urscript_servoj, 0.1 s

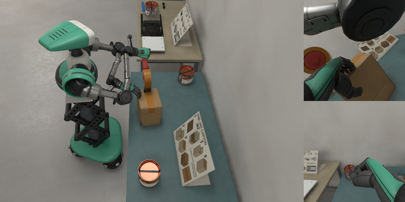R joints 63 9 -57 110 12 -87 100, 506 129 1183, 37 61 -70, 92 -34 20, 0, tips 35 65 102, 21 42 63, 6 40 64, -10 37 61, -23 34 58. L joints 70 15 -101 122 -5 -84 90, 368 -141 987, 45 -21 -87, -79 36 -50, 58, tips 15 -11 124, 21 -82 125, 4 -85 126, -12 -84 121, -27 -86 109. Torso joints 324. Base. Camera 265 -1183 2209, 14 62 -77, 98 -17 4
servoj([1.1039, 0.1556, -0.9904, 1.9178, 0.2054, -1.5220, 1.7403]) # right
rq_move(255) # right
set_thumb([0.035, 0.065, 0.102]) # right
set_index([0.021, 0.042, 0.063]) # right
set_middle([0.006, 0.040, 0.064]) # right
set_ring([-0.010, 0.037, 0.061]) # right
set_little([-0.023, 0.034, 0.058]) # right
servoj([1.2190, 0.2600, -1.7612, 2.1208, -0.0845, -1.4708, 1.5742]) # left
rq_move(102) # left
set_thumb([0.015, -0.011, 0.124]) # left
set_index([0.021, -0.082, 0.125]) # left
set_middle([0.004, -0.085, 0.126]) # left
set_ring([-0.012, -0.084, 0.121]) # left
set_little([-0.027, -0.086, 0.109]) # left
set_torso([0.324])
set_base([0.000, 0.000, 0.0000])

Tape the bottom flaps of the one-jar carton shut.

servoj([1.0938, 0.1082, -1.0269, 1.8621, 0.1608, -1.4947, 1.7661]) # right
set_thumb([0.034, 0.067, 0.101]) # right
set_index([0.021, 0.041, 0.063]) # right
set_ring([-0.010, 0.043, 0.051]) # right
set_little([-0.023, 0.040, 0.044]) # right
servoj([1.2126, 0.2608, -1.7588, 2.1023, -0.0491, -1.4518, 1.5690]) # left
rq_move(143) # left
set_thumb([0.015, -0.010, 0.124]) # left
set_middle([0.005, -0.069, 0.124]) # left
set_base([0.000, 0.000, 0.0003])
